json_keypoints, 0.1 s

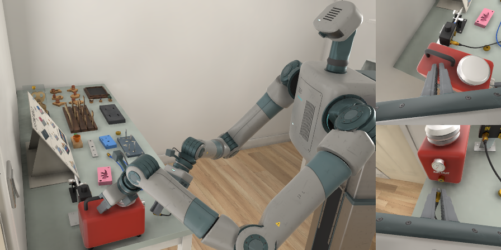R 618 56 52, 51 51 -69, 47 -84 -26, 12. L 783 155 142, 49 -40 -77, -63 -77 0, 6. Base. Camera 628 1069 847, -9 -91 -41, -100 8 6
{"right": {"points": [556.4, -5.1, 134.9, 610.4, 69.3, 56.0, 625.7, 42.1, 47.4]}, "left": {"points": [724.1, 203.3, 234.8, 774.3, 144.8, 141.9, 791.0, 165.2, 141.8]}, "base": [0.0, 0.0, 0.000]}

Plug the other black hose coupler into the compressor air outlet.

{"right": {"points": [552.5, -13.9, 129.3, 606.5, 53.9, 45.7, 618.3, 38.1, 42.8]}, "left": {"points": [726.1, 202.7, 222.3, 774.1, 144.5, 127.9, 791.9, 166.4, 127.7]}, "base": [-0.1, 0.0, 0.000]}
